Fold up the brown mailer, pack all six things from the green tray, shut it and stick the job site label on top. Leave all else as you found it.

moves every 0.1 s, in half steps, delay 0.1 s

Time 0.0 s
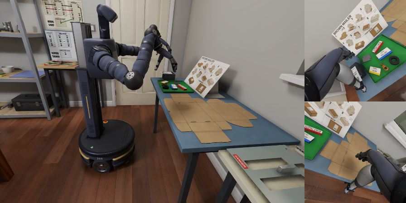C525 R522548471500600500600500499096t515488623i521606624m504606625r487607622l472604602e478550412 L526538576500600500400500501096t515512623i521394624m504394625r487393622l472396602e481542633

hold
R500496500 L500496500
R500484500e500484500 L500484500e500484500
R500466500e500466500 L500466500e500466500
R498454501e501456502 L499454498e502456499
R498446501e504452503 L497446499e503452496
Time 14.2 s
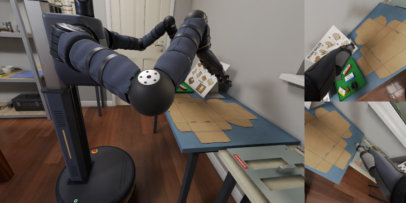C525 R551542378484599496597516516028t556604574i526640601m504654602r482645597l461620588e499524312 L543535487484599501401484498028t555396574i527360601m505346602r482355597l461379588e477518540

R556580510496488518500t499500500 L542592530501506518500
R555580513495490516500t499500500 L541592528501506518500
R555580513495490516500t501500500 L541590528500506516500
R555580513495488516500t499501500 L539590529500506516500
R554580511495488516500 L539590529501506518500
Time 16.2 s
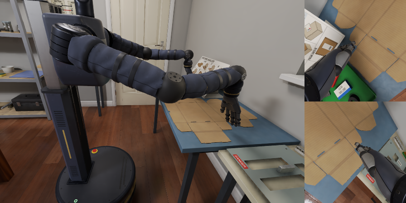C525 R579584384455587482581548532028t556604574i526641601m504654602r482645597l461621588e513532344 L563584503452587506413452510028t555396574i527360601m505346602r482355597l461379587e489533524

R500516500500498500500 L499516498
R498538501 L498540496l499498497
R497550499 L498552496
R498548501 L498548496
R496538502 L498538496
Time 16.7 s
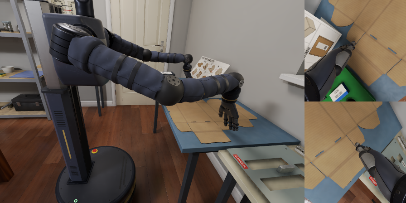C525 R579592384455587482581549533028t555604574i526641601m504654602r482645597l461621588e512535345 L563592502452587505413451510028t555396574i527360601m505346602r482355597l460379587e488536523

R495530503 L495530496
R488518507 L489518488
R475510514 L481510478m500499499
R461506508m501499501 L468506474m501500500
R451504498m502498502 L454504475499500503500m502501501
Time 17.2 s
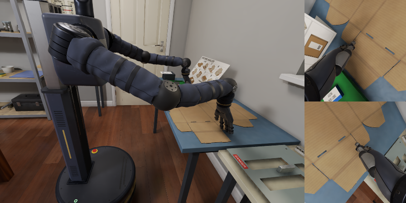C525 R576597386456588482582547532029t555604574i526641601m503656599r482645597l461621588e510539345 L560597499453588505412453509030t555396574i527359601m503343598r482355597l460379588e487539523

R443504488 L443502479
R437502482m502496505 L437502480m502503503
R434502479 L437502480m503504505
R436502478m502496505l499503497 L437502480m503506506
R436502478m501495506 L437502480m503505506
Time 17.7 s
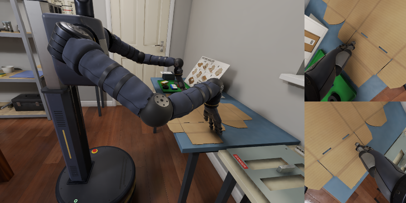C525 R559597382457588482582547533029t555604574i526641601m504656599r482645597l460622587e501545328 L543597493453588505412453509029t555396574i527359601m504344599r482355597l460379587e475542533

R434502479m501495506 L434502479m502506506
R434504479m501495506 L434502479m502505505
R436504478m501495505l500499501 L437502480e471494523
R453504485 L454502487m502505506
L478504494
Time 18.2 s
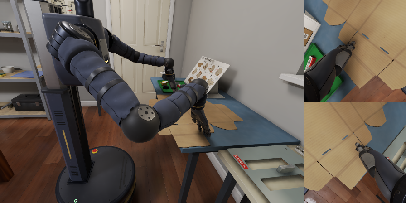C525 R543597377457589482582546533028t555604574i526641600m505653602r482645597l460623585e492547316 L528597488454588505412453509028t555396574i527359601m505348602r482355597l460379587e467542539

R494504497 L495504498m501505505
Lm501504505
Rm501496505
R512488484504492498500 L497486506499510503500m501502503
R533468465506480490500m500496505 L500462516499522498500
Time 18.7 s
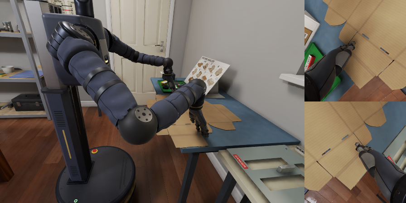C525 R543597377457589482582546534028t555604574i526641600m505653602r482645597l460623585e492547316 L527597488454588505412453510028t555396574i527359601m504348603r482355597l460379587e467542540

R541468459509476484500m499499500 L494458510497530495500m501500500
R535486465511478483500m499503497 L481474495495534491500m499497497
R531504469512480484500m499504496 L472490486495534491500m499497496
R531512474512482484500e484494479 L469500481495534491500
R530514476512482484500 L467504477495534491500
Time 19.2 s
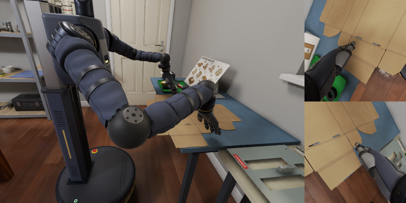C525 R553593367474595484579530554028t555604574i526641600m504653603r482645597l460623585e488543309 L524590488463592515416460537028t555396574i527359600m505347603r482355597l460378587e462538544

R529514475512482484500 L464504476493534492500l500498497
R530516476515482485500 L462504473493536492500
R532520475515480485500 L460506469495534491500
R535524476515478482500 L457510460493532492500
R538526477517478481500 L452512451493532492500
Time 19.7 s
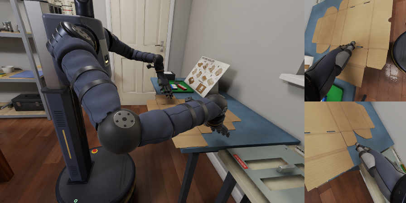C525 R564599360493600494569509572028t555604574i526641600m504653602r482645597l460623585e483544305 L513592479478596520432470567028t555396574i527359600m505347602r482355597l460379587e456538547

R538530481518476483500 L445514441492528493500
R540534485521474484500 L440518433492524493500
R542534488521474484500 L442520429492520493500
R542536488521476484500 L441520427490518494500
R532528492516480487500 L454530446491514496500
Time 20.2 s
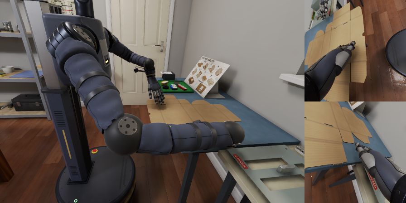C525 R574607357506599512552487585028t555604574i526641600m504653602r482645597l460623585e485550311 L499596463489598517446479582028t555396574i527359600m505347602r482355597l460379587e454543545

R517516498510488492500 L473542467495510498500
R510506501504494495500i500503496 L488546486
R506508503501496497500 L496546497
R509514509505492497500 L503540501
R517524518510486497500 L503534501m499501502
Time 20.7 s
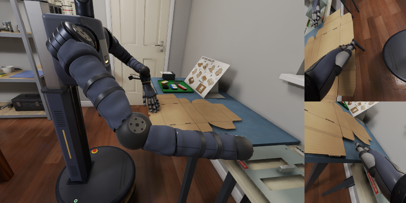C525 R579611358510597522541476588028t555604574i526641600m504653602r482645597l460623585e491554320 L494608456491599514451483586029t555396574i527359600m505346601r482355597l460378587e452550542

R522522545507486496500 L503522501r500500499
R525510575504492498500i501503496
R526502588 L500502500m500501500r501501501
R526502593500498500500 Lm500500499
R524502594
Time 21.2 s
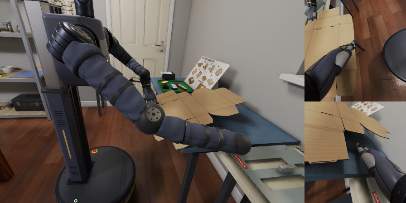C525 R585614375510596526535472589028t555604574i527641600m504653602r482645597l460623585e499553334 L494611456491599514451483586028t555396574i527359600m504347602r482354596l460378587e452551542

R524498592501498497500 Lm500501501
R520492585502496495500 Lr500502502
R517484575502496492500 Lm500500501
R518472549504494482500 L497494499m500501502
R521464521505492472500e498498492 L495482498m500501501r500502503e507492505
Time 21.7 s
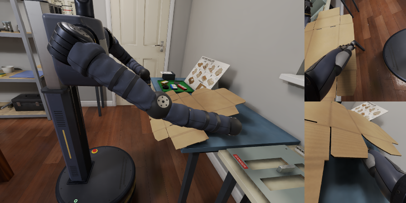C525 R591611398516595528529468590028t555604574i527641600m504653602r482645597l460623585e506551351 L494610456491599514451484586029t555396574i527359600m504347602r482355597l460378587e452551542

R518468504505492477500e498498485 L508474489498490496500m500500501r500502503e507494496
R509478500503496485500e500502488 L526474477493476492500m500499499r500499500
R503492501e499506494 L538480470491470491500
L545484466490468490500
L547486465491466489500
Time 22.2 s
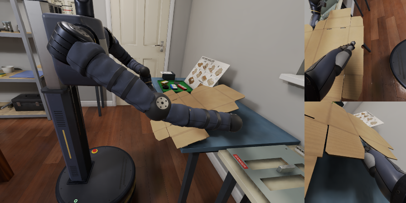C525 R594606399526591531521463591028t555604574i527641600m504653602r482645597l460623585e505551348 L500605451495600508436490576029t555396574i527359600m504347602r482355598l460378587e454553540

L544486464491466489500
L546486463490468490500
R499498498 L546490463489468488500i500498497
L546498463490468485500
L548508462491470484500l500499498
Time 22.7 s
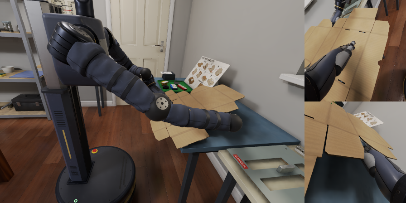C525 R594606399526591531521463590028t555604574i527641600m504653602r482645597l460623585e505551348 L514602439505600497413506550028t555396574i526359600m504347602r482355598l460378586e457566526

L547518460490474482500l500498497
L545528461491478480500
L533536473496486484500l499498497
L518542488497494490500
L510544497
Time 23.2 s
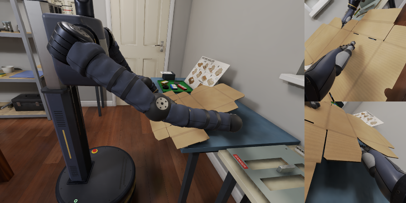C525 R594606399526591531521463590028t555604574i527641600m504653602r482645597l460623585e505551348 L525608431519598493408521534029t555396574i526359601m504346601r482355598l461378587e456575515

Ri500502497 L507548501499500498500r500503503e492504498
R500490504497500504500 L505546502r500503503
R497482506496500509500t501500500i500502496 L504542503502502504500i501498497r500503502
R497482506i500503495 L501534502i501499498m501503504r501502501
R497490504499500503500t499501499i500503496 Lm502504505r501502502
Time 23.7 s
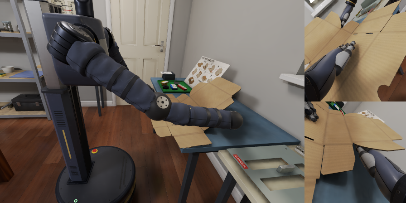C525 R594604400523593529522466591029t555603575i526641600m504653602r482645597l460623585e505551348 L527616431526596490410527533032t555396574i525356596m503344598r481354595l460379587e452577514

Rt500501499 L496516500i502500499r501502502
Ri500500499 Li502501499m503504505r501500501
Li502503502m503505505r501501501
R500500496t501500498i500500499 L496514497i503501499m503505506r501501502 B500500502
R497500490500502500500i501504495 L494514494i502503501m503506507r501503503 B501500506
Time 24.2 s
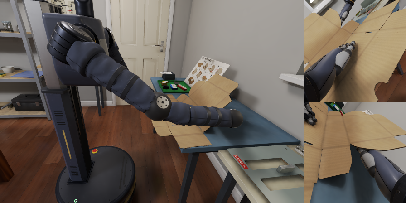C525 R593603400523593529523466591027t555604575i526639602m504653602r482645597l460623585e505550347 L527617431526596490409527532031t555396574i526356596m503344599r482354595l460379587e452577514

R494500485 L492514490505504509500i503503500m503507508 B502500512
R492500486500502500500t503500499 L491512489i502501498m503508509r501504504 B503500516
R490498482t504499499 L490512490502504508500i502498496m502509509r500503504 B504500518
R491498475498504501500 L491514489502506508500i500499499m500509509r499503504 B504500518
R491500471498506501500t501500500i500503496 L494514485i499498499m499509510 B503500517
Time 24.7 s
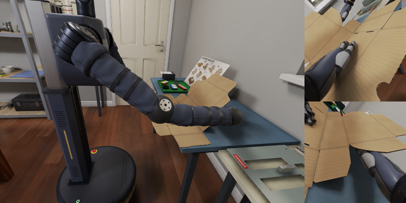C525 R594603404521593530520466592028t556604574i527640601m504653602r482645597l460623585e507552346 L527617433526596491409527531032t555396574i529355592m508344599r484354596l460379587e449578514

R492500468500506500500 L496512484503504510500i498499501m498508509r498504505 B503500514
R494500469 L495514487503504510500i498500502m497509509 B502500509
R498500471500504500500 L498514488502504508500i499503504m496510510r498504505
R496500472500506500500 L499514487502504508500i499503504m496509510
R497500479t500500501 L499514487503504510500m498509510
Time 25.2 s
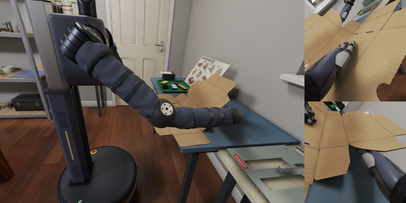C525 R594603403521593529521466592028t557604574i526641601m504653602r482645597l460623585e508554343 L527617433527596491409528531031t555396574i527355595m504346600r481355597l460378587e448579513

R500500484 L500514491m499510510r501503503
Lm501510510r502504504
Rt501500500 Li501501501m502510511r503503503
Rt500500499 Li501501501m502510511r503503503
Rt499500500 Lm502510511r503503503
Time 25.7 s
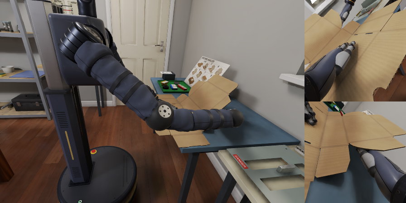C525 R593603400522593529522466591028t556604574i526641601m504653602r482645597l460623585e507555340 L527617431527596491410528532030t555396574i527356596m502346601r481356598l460378587e449579512

Rt499500500 Li500501501m503510510r503503503
Lm503510510
R498500501499498503500 L502500499500500500500i500501501r503503504
R489496509498492513500t501500500 Lm504510510
R477488517495484523500t501500500 Li500499500r501499500
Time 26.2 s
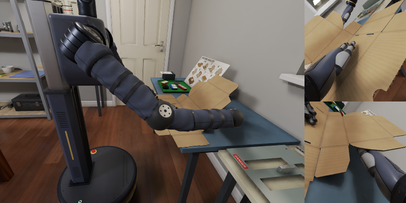C525 R592603400517594529522468592028t554604575i526641601m504653602r482645597l460623585e508554341 L528616431530595490410531531028t555396574i527357597m504350606r484358601l460378587e447580512

R469482522493482529500t500500499 Lm502506506r499497497
R466482521491482530500t501500499 Lm502505505
R463482516490482531500t502500499 Li500500499m502504505r498498498l500498497
R460482511488484532500 Li500499498m502503504
R455482509488486532500t504499499 Lm502504504l500498498
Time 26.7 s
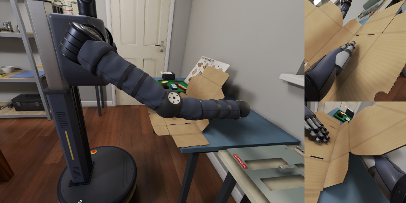C525 R583599404488597523514479597027t553605575i526641601m504653602r482645597l460623585e514547347 L528616431529595490410531531028t555396574i527357598m505349605r483355598l460378587e448580512

R452482504485488531500 Li500499498r500499499
R448486501484488529500t504499499 Lm500504504r500499498
R443490500486490528500t505499499 L498506501m499504504l500498498
R438494500485490527500 Lm498503503
R437500498487488521500t506498499 Lr500499498
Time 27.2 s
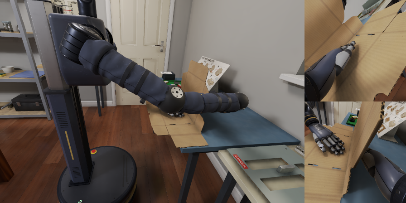C525 R567595404459591508508495600027t554605574i526641600m504653602r482645597l460623585e516544350 L528616431529595490410530531027t555396574i526359600m506349605r482356599l460376584e448580512

R439510497490484510500e487512473
R445522496494482497500t505498500 Lm498503502
R462526498499482482500t504498501 Li500498497m498502502r500498497
R480526497503482473500 Lm498501501
R492526498506482469500t500499501 Li501497496m498502501
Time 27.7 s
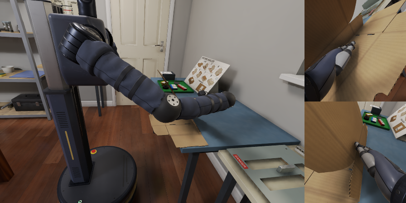C525 R554599403461592496493502600029t559603573i525642599m504653602r482645597l460623585e512548342 L528616431528595490410530532028t555396574i526359600m505349604r483357600l460376584e448580512

R496526500506484469500t497501501i502502497 Lm498501501
R498518501503490480500 Li501497495m498501501
Rt497501501i503497503 Li501497495m498500501r500497496
Ri504497503 Li501497495m498501501
Ri505500498 Lm499501501r500497495
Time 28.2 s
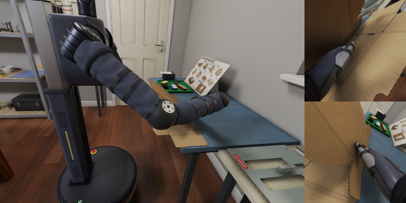C525 R554602403478597498485498599029t557604574i524644597m504653602r482645597l460623585e508551337 L528616431528596490410530532029t555396574i527358599m504347603r483357600l460376584e448579512

Ri505500497 Li500498497m499501501r499497495
Rt499500501i505500497 Lr499497495
Rt501499501i505498500 Li500499499r499498495
R498508501495498498500i505499500 Li500499498m500501501r499498494
Rt499499502 Lr500499497
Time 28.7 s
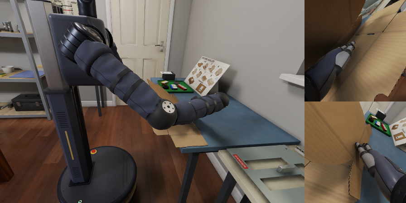C525 R554603403477597498485499599030t557604573i527645593m504653602r482645597l460623585e508551337 L528616431528596490410529532029t555396574i527357598m503347602r482355596l460376584e448579512

Rt500499502i504498502 Li500499498m500501501r500500501
Rt498499502 Li500498497r501501503
Rt498499503i503498503
Ri503498503 Li500498496
Ri503498504 Li500498496m500501501
Rt498499502i503497504 Li500498496m501501501
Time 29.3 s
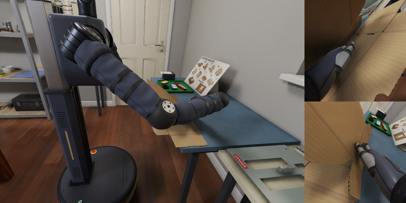C525 R554603403477597498486499599030t555604574i527645594m504653602r482645597l460623585e508551337 L527616431528596491410529532029t555396574i527357598m504347602r483355597l460376584e448579512

Ri503497504 Li500498495
Ri503497503 Li500497494m501501502
Rt498500501 Li500496494
Rt499500501 Li500500501
Rt500500501i502498502 Li500502504m500501502
Rt500500501 Lm500501501
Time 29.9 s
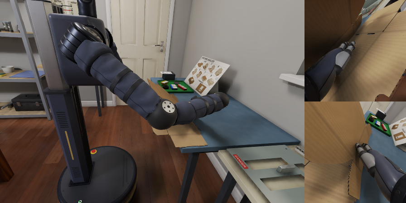C525 R554603403477597498485499599030t553604575i528645594m504653602r482645597l460623585e508551337 L527617431527596491410529532032t555396574i527353592m505346601r483355597l460376584e448579512

Ri502498503
Rt502499501i501497504 Lm500502502
Lm500501501
Rt503499500i501496506
hold
Rt503499500i500494507 Lm500500499
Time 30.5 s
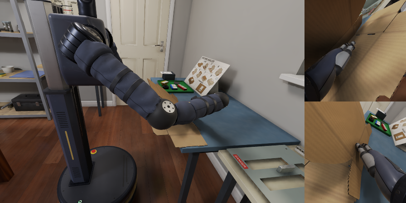C525 R554603403477597498485499599030t554604575i528645594m504653602r482645597l460623585e508551337 L528616431528596490410529532030t555396574i527356597m505347603r483355597l460376584e448579512

R498504501496498500500t503499500i500495506
R500496500493504513500t504498500i501495506 Lm500500499
R503488501491510525500t502499500i501496505 Lm500500498
R508480502491514530500t499500500i501496505 Lm500500498
R516476500493516529500t498501500i500496504 Lm500500497
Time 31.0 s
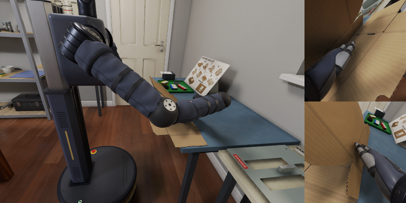C525 R554601404465594497491500600030t558603575i528643598m504653602r482645597l460623585e511549342 L528616431528596490410529532030t555396574i527356597m504347603r483355597l460376584e448579512

R537474500497518520500 Lm500499496
R557476503504518507500i500499500 Lm499499496
R566484504510516490500i499503496 Lm499498496
R568496503515514478500i499504495 Li500500499m500500501
R564506499516512471500 Lm500500502
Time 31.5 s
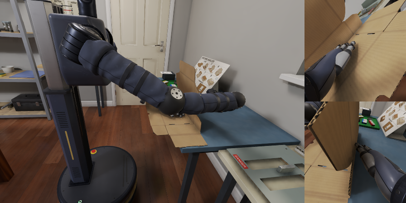C525 R567595405458591507507496600028t556604575i527641599m504653602r482645597l460623585e516544350 L528617431527596491410529532031t555396574i527356597m504345598r483355597l460376584e448579512

R558512498514510467500t501500500 Li500501500r499500501
R553516496514512467500 Li500500501m500502503
R546516497513512470500
R529512498507506480500t497501500 Lr500501500
hold
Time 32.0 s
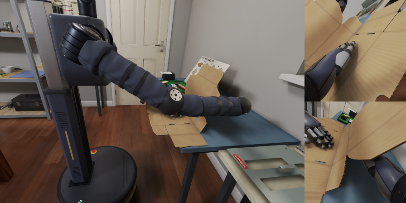C525 R582599404486596522514480597030t557603575i527643597m504653602r482645597l460623585e515546349 L528617431527596491410529532030t555396574i527356597m504346601r482355598l460376584e448579512

R501500502502500499500 Li500499499m501502502r501503503
Rt501500500 Lm501502503r500499498
hold
Li500499499r500498496
Rt501500500 Lr500498496
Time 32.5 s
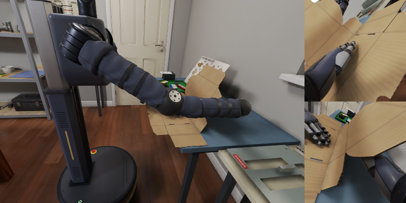C525 R583599404487596523514479597029t556604575i527643597m504653602r482645597l460623585e515547349 L528616431528596491410529532030t555396574i527355596m504347602r482357600l460376584e448579512

R497500499e500496491 Lr500498496
Lr500498496
R499498498t497501500 Lr500498495
hold
hold
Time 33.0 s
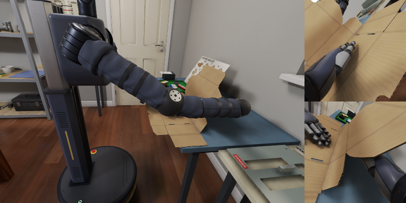C525 R582599405487596523513479597030t557603574i527643597m504653602r482645597l460623585e515546348 L528616431527596491410529532031t555396574i527355595m505346602r483355598l460376584e448579512

Rt501500500 Lr499500500
R496498477498500496500 L498490508503506505500m500502502r500500502
R488492433494498494500 L492472523507514512500
R483488402492498493500t501500500 L490458531509520516500r500501502
R481486396491498491500 L489452534510522518500m500499499r500501501
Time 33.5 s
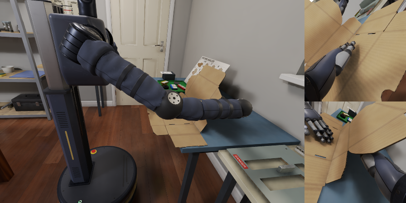C525 R581598395490598520512482598029t555604574i527643597m504653602r482645597l460623585e511547337 L526613434521597492411523539030t555396574i527355595m505348603r482354597l460376584e453574518

R481486396491498491500 L487452535510522518500
R481488396491498491500t498501500 L488454536510522518500
R480488397492498493500t496501500e468482433 L488454536510522518500
R478486398492498493500e467478436 L490452535511524517500
R471490411490500494500t499500500 L497456531513526516500
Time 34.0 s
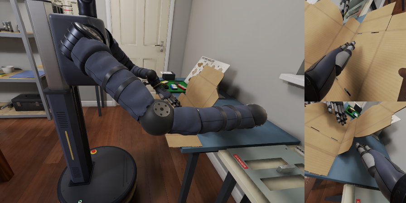C525 R576594366498599511509489599029t554605574i527643597m504653602r482645597l460623585e501543318 L522600444505600499419505558031t555396574i527355595m505347602r482355597l460376584e461559530

R458494432491502496500t502499500 L507466526515528515500
R444498453493506499500 L517474523516528512500
R436502471494508501500 L524478519516530509500
R432502480492508502500t501500500 L528480514518532508500l499499499
R431502483492508502500 L530482513519530505500
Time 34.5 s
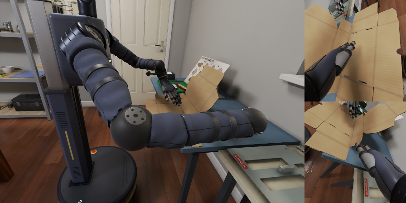C525 R564593351501600504513496599029t555604574i527643597m504653602r482645597l460623585e489541304 L525593451496599513436488576031t555396574i527355595m505347602r482355597l460376584e470550531

R431502483494508501500 L528484514519530505500
R431502483495508503500 L527484515517532506500
R431502483495508503500 L528482514517532506500
R432504485492508502500 L528482514519530505500
R432504485492508502500 L528484514519530505500
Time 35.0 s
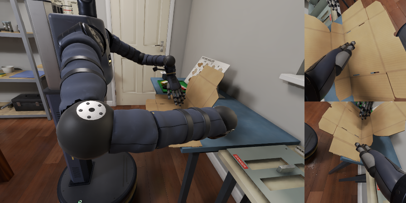C525 R545594347499600497521503598029t556604574i527643597m504653602r482645597l460623585e473532292 L533588456497595531462470588031t555396574i527355595m505347602r482355597l460375583e481542526

R433502482495508503500 L527484515518530508500
R433502482495508503500 L527484515518530508500
R431504483494508501500 L527484515519532505500
R425506489495510503500 L526488513518530504500
R414508497498510505500 L523494512516526505500
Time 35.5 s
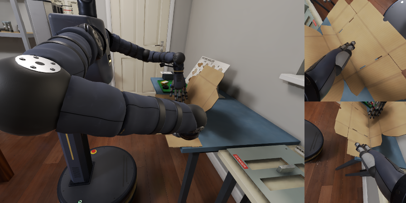C525 R524595341497599490529511595029t556604574i527643597m504653602r482645597l460623585e460509284 L541583461504587549494451587031t555396574i527355595m505347602r482355597l459375583e492534518

R406516511501510506500 L516506509512518505500
R404522525507512508500e482454501 L509520504505508502500
R405524534512512509500 L503528501
R407524538512510509500 L500530500e497508499
R413528541510510510500 L500528500e497506499
